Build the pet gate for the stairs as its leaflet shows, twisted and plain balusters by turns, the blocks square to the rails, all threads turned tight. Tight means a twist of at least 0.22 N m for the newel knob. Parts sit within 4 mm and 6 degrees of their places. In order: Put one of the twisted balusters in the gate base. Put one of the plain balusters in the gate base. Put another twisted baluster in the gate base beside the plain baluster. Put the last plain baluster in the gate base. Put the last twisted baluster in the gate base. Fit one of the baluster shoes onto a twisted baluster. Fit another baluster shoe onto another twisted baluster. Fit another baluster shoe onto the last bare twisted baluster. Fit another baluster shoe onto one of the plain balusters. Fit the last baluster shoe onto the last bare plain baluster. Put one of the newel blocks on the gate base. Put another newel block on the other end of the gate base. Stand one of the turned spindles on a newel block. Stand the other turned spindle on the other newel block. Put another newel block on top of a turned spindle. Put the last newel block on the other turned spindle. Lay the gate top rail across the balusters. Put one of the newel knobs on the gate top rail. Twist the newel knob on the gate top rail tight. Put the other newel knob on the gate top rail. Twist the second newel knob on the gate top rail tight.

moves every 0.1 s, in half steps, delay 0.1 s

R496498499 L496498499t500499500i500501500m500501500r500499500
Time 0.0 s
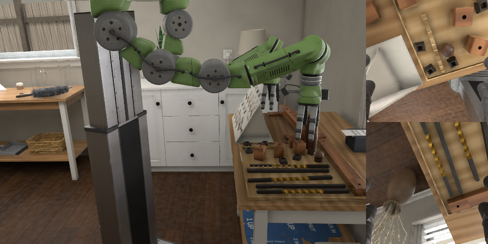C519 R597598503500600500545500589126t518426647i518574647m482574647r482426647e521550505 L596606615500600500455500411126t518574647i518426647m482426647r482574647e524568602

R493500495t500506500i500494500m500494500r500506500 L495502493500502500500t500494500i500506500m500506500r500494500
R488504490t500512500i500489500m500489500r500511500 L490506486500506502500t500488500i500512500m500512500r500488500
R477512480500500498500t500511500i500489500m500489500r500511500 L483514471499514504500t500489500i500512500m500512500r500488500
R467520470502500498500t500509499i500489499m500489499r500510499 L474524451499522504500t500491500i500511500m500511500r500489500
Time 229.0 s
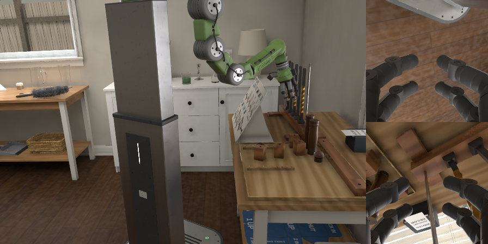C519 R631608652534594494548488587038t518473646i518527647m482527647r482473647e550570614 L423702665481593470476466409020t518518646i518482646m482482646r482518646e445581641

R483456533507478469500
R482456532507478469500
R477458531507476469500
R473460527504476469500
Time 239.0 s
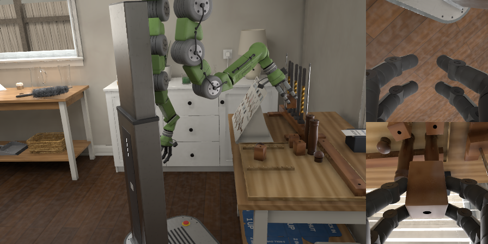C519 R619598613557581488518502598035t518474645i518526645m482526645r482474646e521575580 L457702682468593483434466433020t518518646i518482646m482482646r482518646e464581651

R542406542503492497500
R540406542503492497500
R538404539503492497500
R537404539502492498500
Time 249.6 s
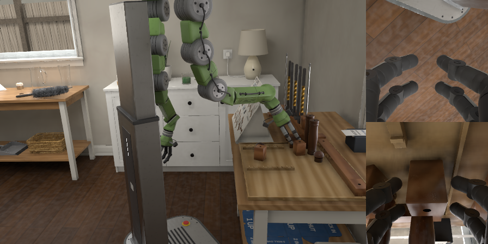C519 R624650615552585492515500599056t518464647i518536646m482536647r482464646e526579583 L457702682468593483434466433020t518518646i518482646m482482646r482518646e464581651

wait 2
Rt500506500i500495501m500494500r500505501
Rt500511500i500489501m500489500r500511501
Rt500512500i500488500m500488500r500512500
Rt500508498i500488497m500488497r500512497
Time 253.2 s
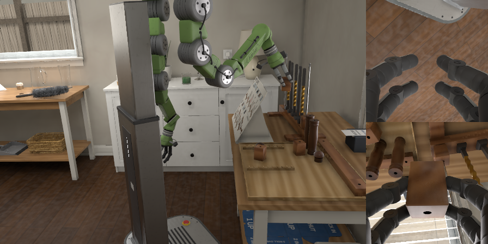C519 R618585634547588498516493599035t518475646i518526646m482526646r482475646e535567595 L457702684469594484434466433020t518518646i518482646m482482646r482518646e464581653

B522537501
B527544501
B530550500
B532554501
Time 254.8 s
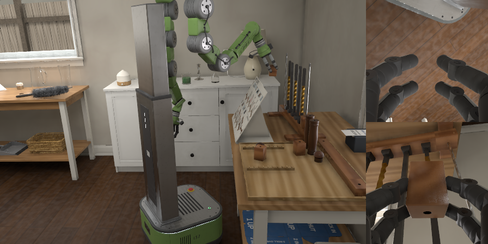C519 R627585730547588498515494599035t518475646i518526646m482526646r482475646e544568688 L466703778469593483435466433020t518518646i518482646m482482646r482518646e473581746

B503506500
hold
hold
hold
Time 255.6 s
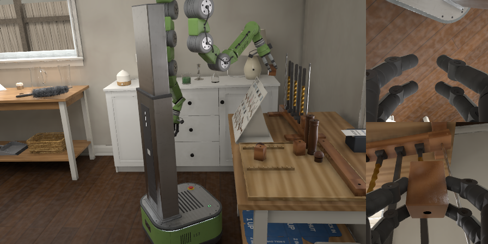C519 R627585733547588498515494599035t518475646i518526646m482526646r482475646e545567693 L466702782469593483435466432020t518518646i518482646m482482646r482518646e473581750

R513456507499496494500
R518438510500496490500
R525420514501496488500
R529412515500494490500
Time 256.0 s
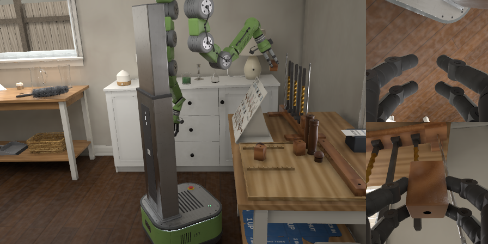C519 R630577736551586499512493599035t518475646i518526646m482526646r482475646e547565696 L466702782469593483435466432020t518518646i518482646m482482646r482518646e473581750

R533406516502494492500
R537410517501494494500
R546420523498494498500
R553436527496494501500
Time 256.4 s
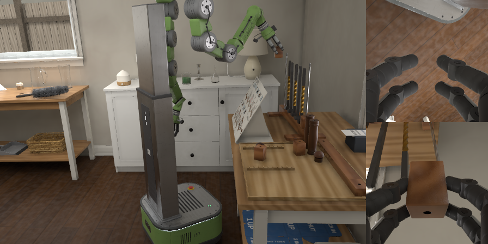C519 R638558739556583502508492599035t518475646i518526646m482526646r482475646e556556702 L466703782469593483435466432020t518518646i518482646m482482646r482518646e473581750

R553460529493494503500
R545486527491496504500
R530508519493496505500
R516520512495498503500
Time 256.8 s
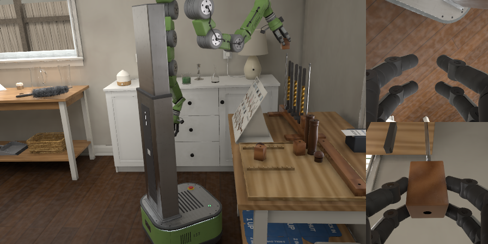C519 R649550745554584500504498600035t518475646i518526646m482526646r482475646e567544709 L466702782469593483435466432020t518518646i518482646m482482646r482518646e473581750

R503520503
R498512498
hold
hold
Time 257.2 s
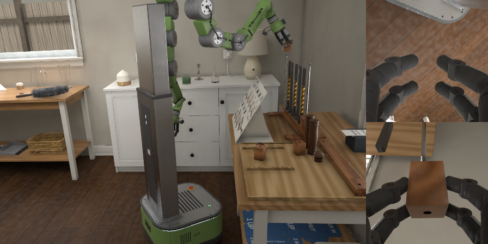C519 R651553747553585498503500600035t518475646i518526646m482526646r482475646e568544710 L466702782469593483435466432020t518518646i518482646m482482646r482518646e473581750

hold
hold
hold
R497500497
R495500495500498498500
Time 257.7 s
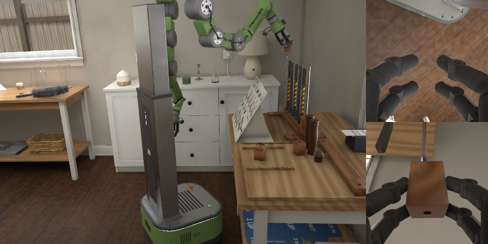C519 R652554747553585498503500600035t518475646i518526646m482526646r482475646e568544710 L466702782469593483435466432020t518518646i518482646m482482646r482518646e473581750

R495504493
R497506493
R497514495
R498520498
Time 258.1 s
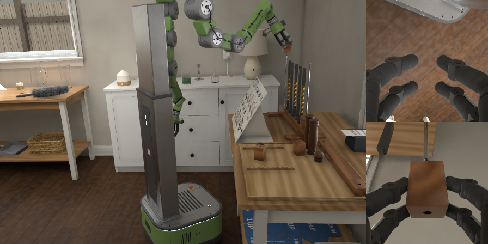C519 R651555746554584499502500600035t518475646i518526646m482526646r482475646e567546709 L466702782469593483435466432020t518518646i518482646m482482646r482518646e473581750

R498534500
R498548498
R497568497
R497582497
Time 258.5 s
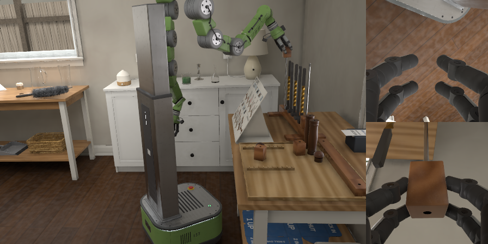C519 R651564746554584499502500600035t518475646i518526646m482526646r482475646e565550708 L466702782469593483435466432020t518518646i518482646m482482646r482518646e473581750

R498592500
R498594500
R497596497
R497596497
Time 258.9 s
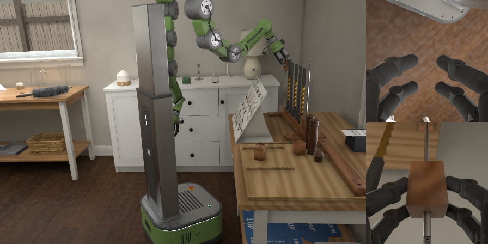C519 R651584746553585498503500600035t518475646i518526646m482526646r482475646e561558704 L466702782469593483435466432020t518518646i518482646m482482646r482518646e473581750

R498596498
R498596500
R496596499
R497596497
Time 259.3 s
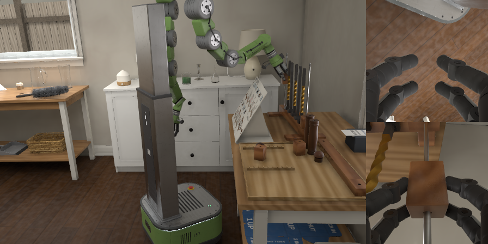C519 R651605746553585498503500600035t518475646i518526646m482526646r482475646e557564702 L466702782469593483435466432020t518518646i518482646m482482646r482518646e473581750

R498598498
R498594498
R496586499
R496576499
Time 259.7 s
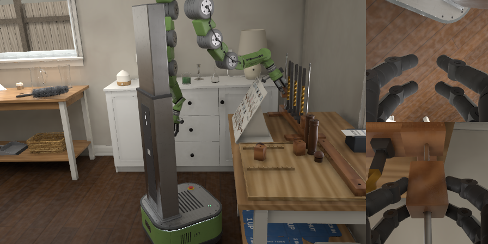C519 R651626746553585498503500600035t518475646i518526646m482526646r482475646e556567701 L466702782469593483435466432020t518518646i518482646m482482646r482518646e473581750

R498558500
R498540498
R497522497
R498508498
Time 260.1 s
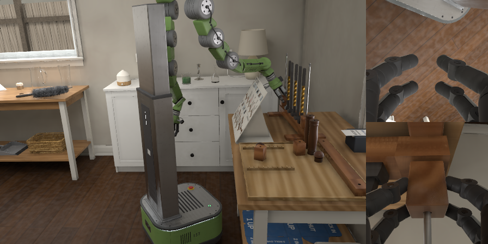C519 R651637746554584498503500600035t518475646i518526646m482526646r482475646e557567702 L466702782469593483435466432020t518518646i518482646m482482646r482518646e473581750

R498502500
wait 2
Rt500516494i500477492m500477492r500522492
Rt501500500i500499500m500499500r500501500
Rt500499500i500501500m500501500r500499500
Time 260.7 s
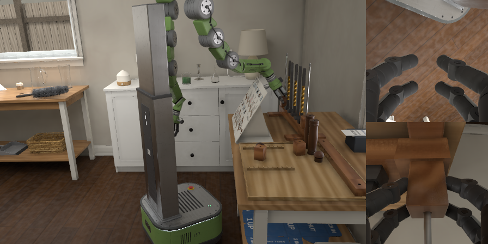C519 R651638746554584499502500600037t519474646i518527646m482527646r482474646e558567702 L466702782469593483435466432020t518518646i518482646m482482646r482518646e473581750

Rt500499500i500501500m500501500r500499500
Rt500499500i500501500m500501500r500499500
R498500498t500498500i500502500m500502500r500498500
Rt500493500i500507500m500507500r500493500
hold
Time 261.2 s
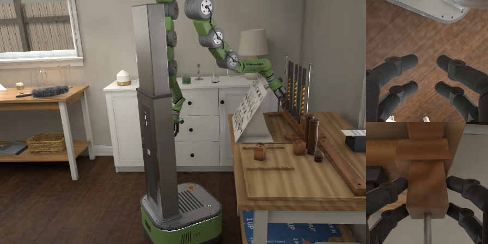C519 R651638746553585499503500600043t519471646i518530646m482529646r482471646e557567702 L466702782469593483435466432020t518518646i518482646m482482646r482518646e473581750

hold
hold
R496494499t500499501
R492488498i500500501
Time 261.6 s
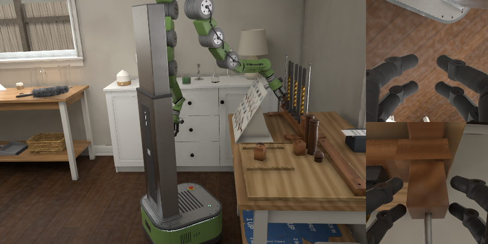C519 R651638746554584499503500600054t519465646i518535646m482535646r482465646e557567702 L466702782469593483435466432020t518518646i518482646m482482646r482518646e473581750

R486476499
R480462499
R470446503498498498500
R463434510497496495500
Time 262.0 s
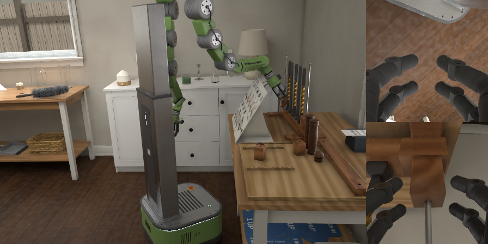C519 R648632746554584499502500600055t519465647i518535647m482535646r482465646e554569700 L466702782469593483435466432020t518518646i518482646m482482646r482518646e473581750

R457426517494494492500
R456424523488490489500
R458426523483484486500
R461430520477480484500
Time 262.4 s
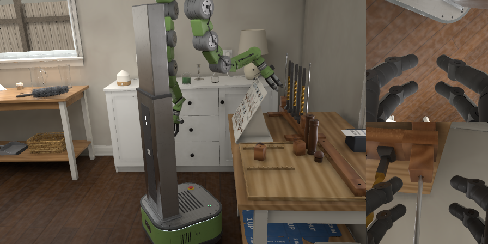C519 R639617750559580497496506600055t519465647i518535647m482535646r482465646e547571698 L466702782469593483435466432020t518518646i518482646m482482646r482518646e473581750

R467440511473478484500
R474450504471478483500
R480458499471478485500
R482460498470478487500
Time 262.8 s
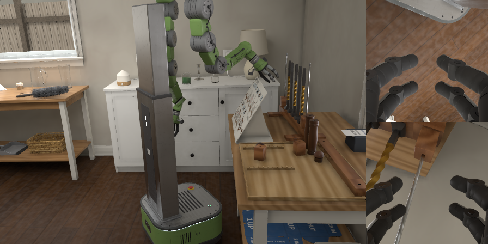C519 R633604752569572493482527595054t519465647i518535647m482535646r482465646e541572698 L466703782469593483435466432020t518518646i518482646m482482646r482518646e473581750

R482464496470478489500
R484466496470478489500
R484468496469478491500
R487468495469480491500
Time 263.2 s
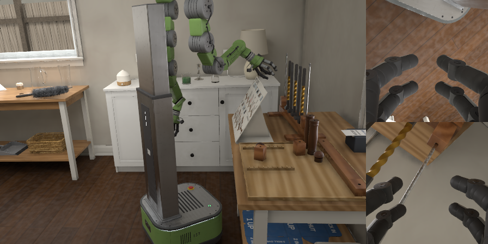C519 R630597752576564490470548582054t519465647i518535647m482535646r482465646e537572697 L466702782469593483435466432020t518518646i518482646m482482646r482518646e473581750

R487474495469480493500
R489474495469478493500
R491478494468478495500
R491480494468478495500
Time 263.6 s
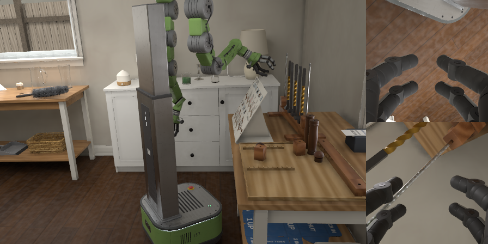C519 R628591751581557489461567563054t519465647i518535647m482535646r482465646e535573696 L466703782469593483435466432020t518518646i518482646m482482646r482518646e473581750

R493482496468478497500
R493486496470478497500
R495486495470478497500
R495490495467478499500
